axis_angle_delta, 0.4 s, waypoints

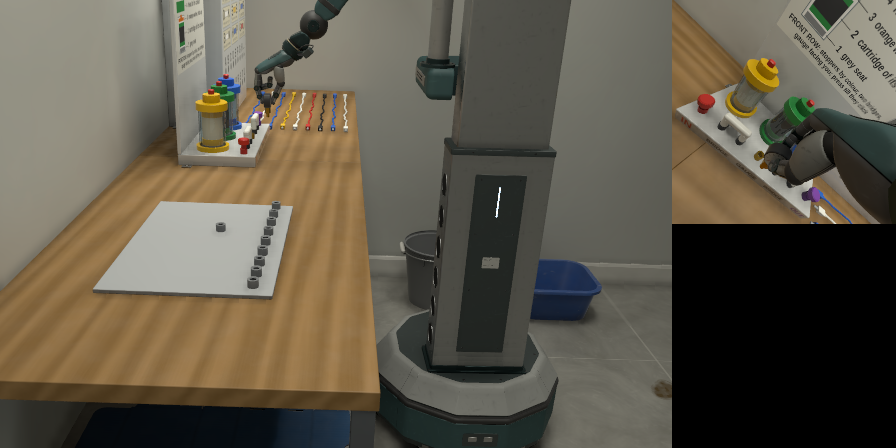R 60 614 142, 1 5 -100, 2 100 5, 3, tips 17 35 124, 17 61 125, 7 45 63. Base. Camera -1811 467 518, 93 -3 -37, -2 -100 3

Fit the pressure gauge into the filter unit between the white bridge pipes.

position: 0.2 3.9 -3.5; rotation: 0.84 -0.32 0.44 1.2; gripper: 0.0; thumb: 0.4 3.2 -1.5; index: 0.5 -3.2 -1.6; middle: 0.0 0.0 0.0
base: 0.0 0.0 0.0
